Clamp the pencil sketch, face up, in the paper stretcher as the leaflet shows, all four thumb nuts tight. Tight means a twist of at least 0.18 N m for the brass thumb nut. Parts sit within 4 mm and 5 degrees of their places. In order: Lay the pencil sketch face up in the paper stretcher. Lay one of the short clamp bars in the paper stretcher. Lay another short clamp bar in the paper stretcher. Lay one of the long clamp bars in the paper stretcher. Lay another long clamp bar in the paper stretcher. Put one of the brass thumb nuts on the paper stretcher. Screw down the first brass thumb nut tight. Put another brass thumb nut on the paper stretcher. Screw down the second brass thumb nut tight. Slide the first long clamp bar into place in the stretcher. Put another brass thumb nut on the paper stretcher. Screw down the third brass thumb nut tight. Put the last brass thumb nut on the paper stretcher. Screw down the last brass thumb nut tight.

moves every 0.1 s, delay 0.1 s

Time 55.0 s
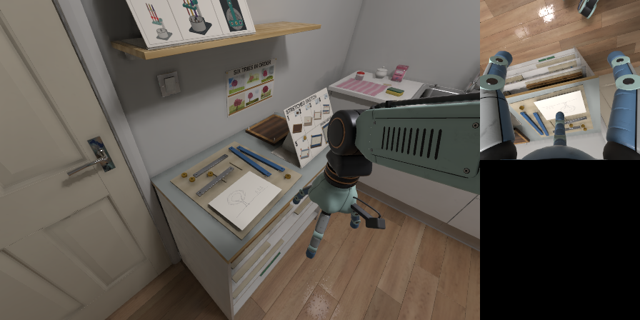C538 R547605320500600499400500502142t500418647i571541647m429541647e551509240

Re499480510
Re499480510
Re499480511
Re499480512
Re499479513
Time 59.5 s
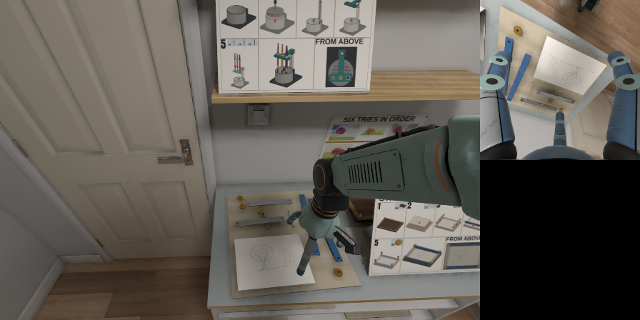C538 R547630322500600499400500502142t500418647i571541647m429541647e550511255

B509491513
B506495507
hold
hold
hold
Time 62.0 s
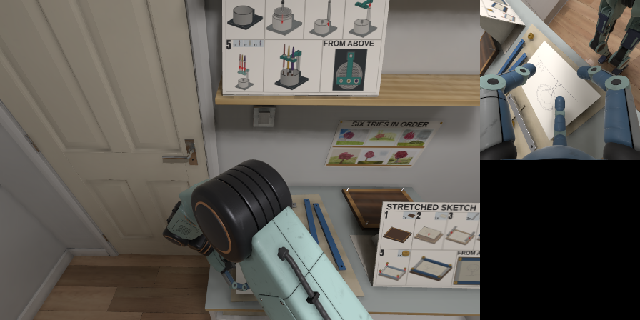C538 R506661319577561483437574477063t500453647i531518647m469518647e500552293

R461522527517498492500t500512500i489494500m511494500
R467522523516499495500t500512500i495497500m505497500
R475523518513499497500t500513500i495497500m505497500
R487521511508499499500t500512500
R496519505t500506497i489493495m511493495
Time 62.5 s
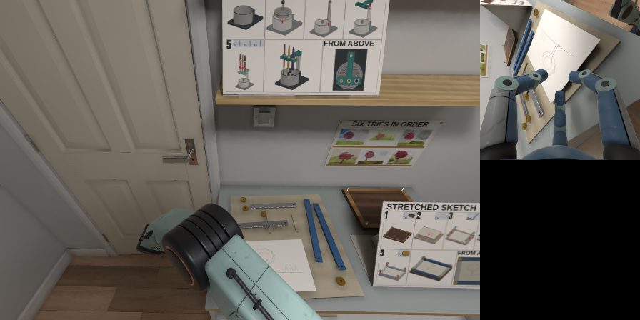C538 R488673331585552500448585498033t500473647i520512647m480512647e485576294

R501513503t500504500i499499500m501499500
R502509501
Ri504503502
R500501500t500501500
Rm499501500
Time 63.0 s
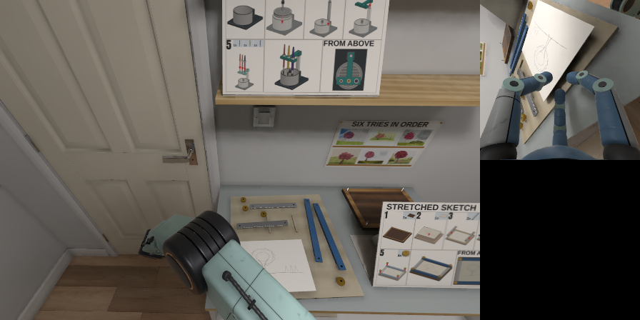C538 R488678332585553502447585499025t500478647i518510647m482510647e483582295

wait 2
R502503500
R504507500501500500500
R506511500
R508512500
R509511500
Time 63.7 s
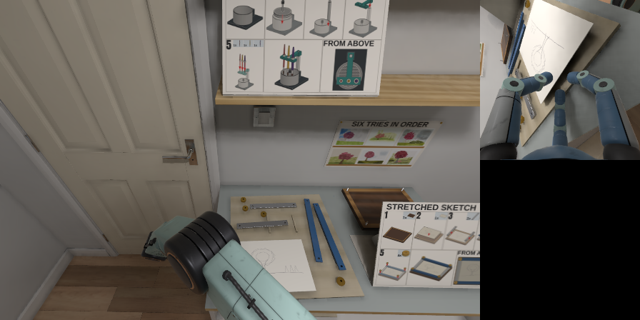C538 R490682332585553502447585499026t500479646i518511647m482511647e484583295

R509508500
R508505500
R508503500
R509502500
R508502501
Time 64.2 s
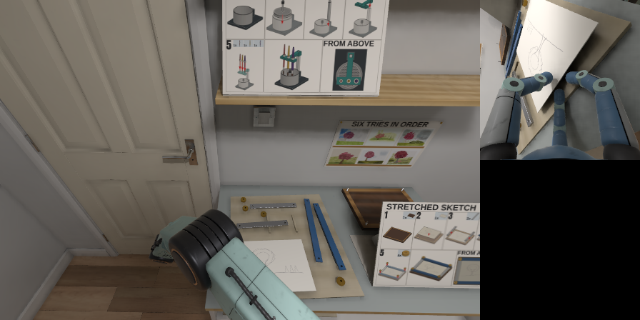C538 R495685332585553502447585499024t500479646i517509646m482509646e485584297

R507502501i501503501
R505501500i502503501m499503501
R503501500i502504501
Ri502504501
Rt500505500i497501501m504500501
Ri497500501m504499501
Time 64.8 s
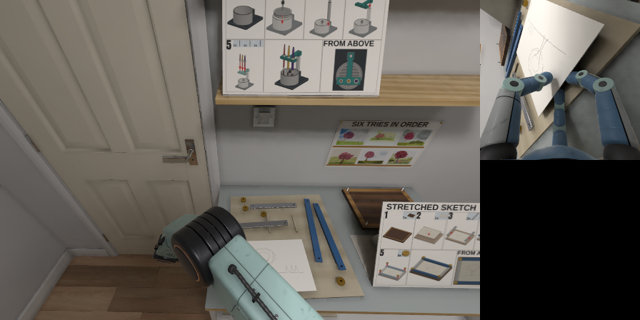C538 R497685332585553502447585499024t500479646i517508646m483509646e486583298

Ri496500500m504499500
Rt500505500i495499500m505498500
R501500500m505498500
Rt500505500i496499500m505498500
Rt500505500i496498500m505497500
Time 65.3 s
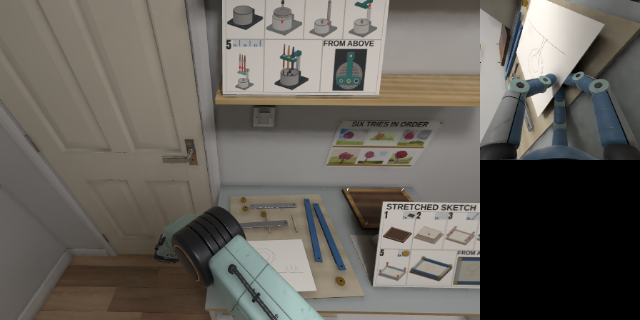C538 R497685332585553502447585499012t500486647i512507646m488506647e486583298

Rt500499500i496498500m505497499
Rt500499500i496497500m506496499
Ri495497500m506496499
Ri495497499
Rt500504498i496498497m504497497
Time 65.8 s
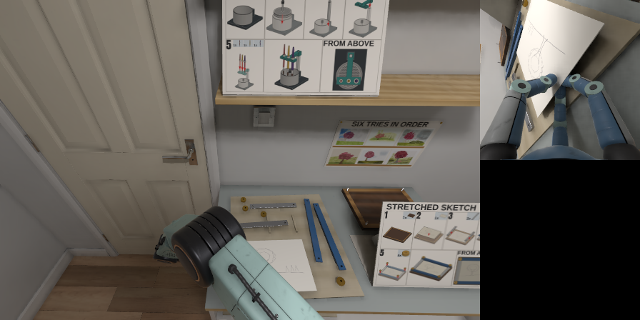C538 R497685332585553502447585499005t500486647i508505647m493504648e486583298

Rt500507497i493496495m508495494
hold
Rt500507497i493496496m508495495
hold
R500499500
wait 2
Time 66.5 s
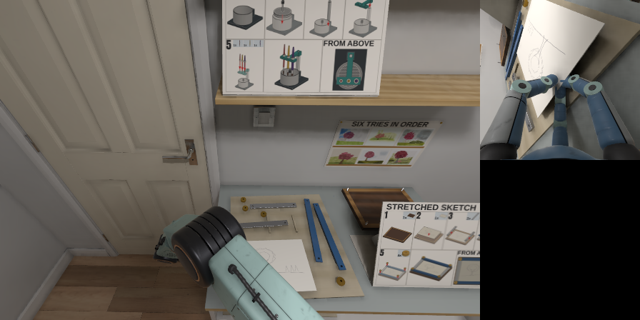C538 R497685332585553502447585499002t500488647i507504646m494504647e486583298

hold
R501499500
hold
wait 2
R499498500500500499500
R499494500500500497500
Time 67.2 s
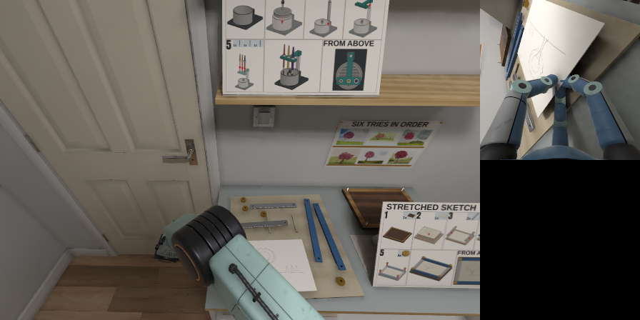C538 R498684332585553502447585499002t500488646i507504646m494504647e486582297

R500487500500500494500
R500480500500500492500
R499472500500500491500
R499466500501500491500i493496496m508495495
R500461500501500491500t500507497i491495495m509495495
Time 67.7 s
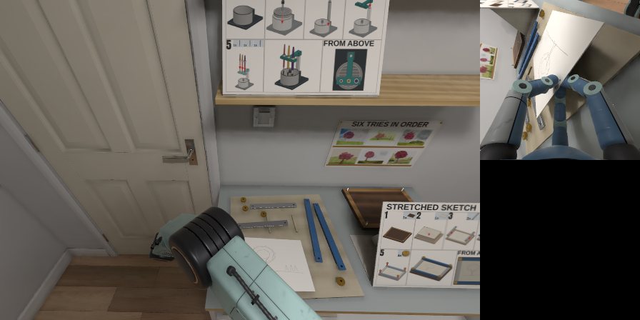C538 R498675332590543502457590499001t500489646i507503646m495503647e485581296

R500457500500500492500t500508497i490495495m510494494
R501456500500500493500t500508496i489495494m511494493
R504459502500499493500t500509495i488494493m512493492
R512467507500497494500t500510494i487493492m514492491
R520477514500494495500t500511494i486493491
